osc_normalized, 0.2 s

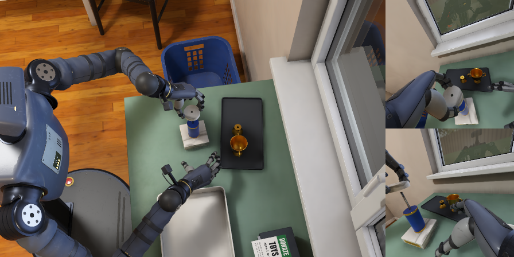R 564 44 83, -1 77 -63, 97 16 18, 96, tips 15 -12 123, 21 106 124, 4 106 125, -13 107 122, -28 104 102. L 543 173 208, 15 -21 -97, -88 -47 -3, 48, tips 15 -15 124, 24 -78 125, 6 -78 125, -10 -42 56, -22 -42 51. Base. Camera 590 -575 1607, -3 44 -90, 100 -3 -4

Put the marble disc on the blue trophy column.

[0.000, 0.000, 0.000, 0.000, 0.000, 0.000, -1.00, 0.000, 0.000, 0.000, 0.000, 0.000, 0.000, 0.000, 0.000, 0.000, 0.000, 0.000, 0.000, 0.000, 0.000, 0.000, -0.007, 0.013, -0.048, 0.014, 0.014, 0.000, 0.32, 0.000, 0.000, 0.000, 0.000, 0.000, 0.000, 0.000, 0.000, 0.000, 0.000, 0.000, 0.000, 0.000, 0.000, 0.000, 0.000, 0.000, 0.000]
